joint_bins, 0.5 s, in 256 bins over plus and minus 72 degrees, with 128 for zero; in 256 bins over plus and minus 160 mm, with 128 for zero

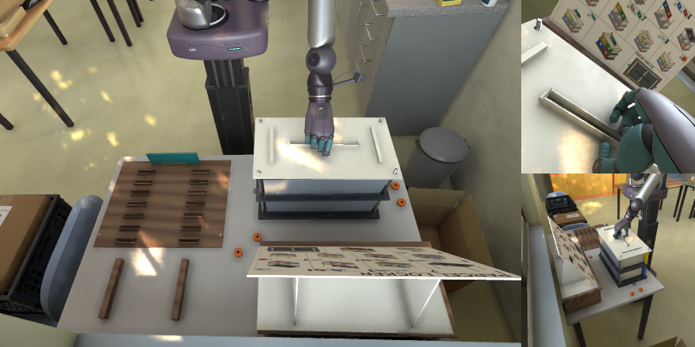R joints -95 64 -40 113 23 0 55, 355 336 239, 0 0 -100, 100 1 0, 18, tips 17 24 106, 17 70 107, 6 44 74, -10 40 66, -21 39 59. Torso joints 928. Base. Camera 921 216 917, -57 -7 -82, -3 100 -6

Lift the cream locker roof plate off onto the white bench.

128 128 128 128 128 128 128 29 128 132 127 128 125 128 128 128 128 128 128 128 128 128 128 128 128 128 128
